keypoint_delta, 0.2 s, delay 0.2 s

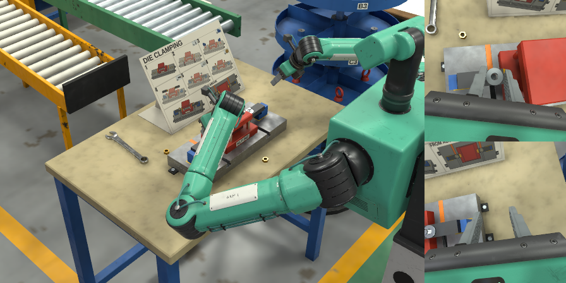R 241 1090 1769, -42 82 40, 70 1 72, 47. L -20 1111 1486, -32 81 49, 84 0 54, 30. Base. Camera 1245, 0 62 79, 100 1 0

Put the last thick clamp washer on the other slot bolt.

L501506500475500485525500516 B500500500
